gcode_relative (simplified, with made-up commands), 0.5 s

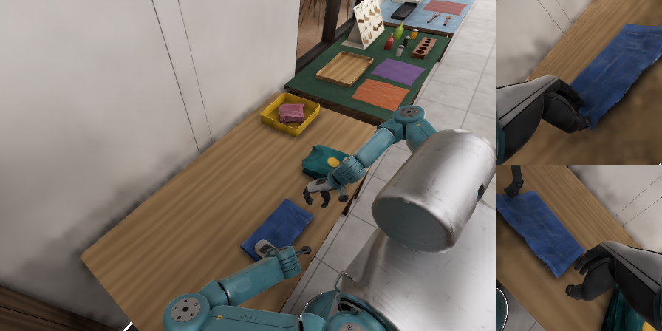R 380 -139 875, -16 3 -99, 94 30 -14, 35, tips 15 22 124, 21 72 125, 4 72 125. L 370 143 841, -7 -2 -100, -100 6 7, 24, tips 15 -28 124, 21 -67 125, 4 -67 125. Base. Camera 134 378 1719, 52 -42 -75, -69 -72 -7

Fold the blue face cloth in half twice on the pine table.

T2 G91 G1 X2.3 Y-4.9 Z-23.9 A1.1 B-2.8 C2.0 S25.3
T2 M100 (thumb) 0.0 2.5 -0.2
T2 M100 (index) 0.3 -1.2 -0.2
